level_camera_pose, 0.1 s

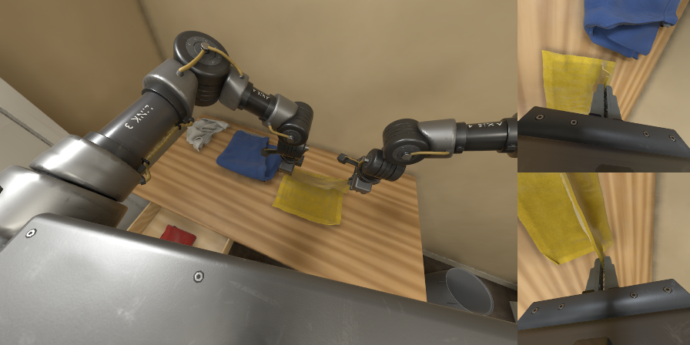R 350 556 335, 13 94 33, 35 -35 87, 4. L 121 556 406, 13 94 33, 35 -35 87, 3. Base. Head 12 56. Camera 1533, 0 83 56, 100 0 0
R587639334513594533535465587004 L530639352513594533535465587003 B500500500 E500500

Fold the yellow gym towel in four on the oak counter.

R585644328512595530536468588000 L528644346512595530535467588000 E500499
